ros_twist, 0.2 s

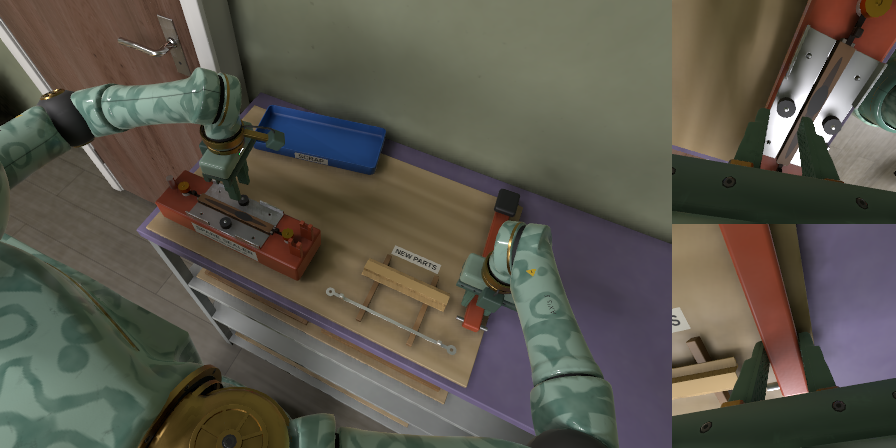R 465 -444 27, -1 0 -100, 0 -100 0, 30. L 442 43 124, -1 1 -100, -99 -16 0, 30. Base. Camera 101 -322 739, 48 23 -85, 44 -90 1

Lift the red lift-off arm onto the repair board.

right_twist: {linear: {x: -0.002, y: -0.001, z: 0.000}, angular: {x: 0.00, y: 0.00, z: 0.00}}
right_gripper: {position: 0.000}
left_twist: {linear: {x: -0.003, y: -0.004, z: -0.029}, angular: {x: 0.00, y: 0.01, z: -0.07}}
left_gripper: {position: 0.030}
cmd_vel: {linear: {x: 0.000, y: 0.000}, angular: {z: 0.00}}
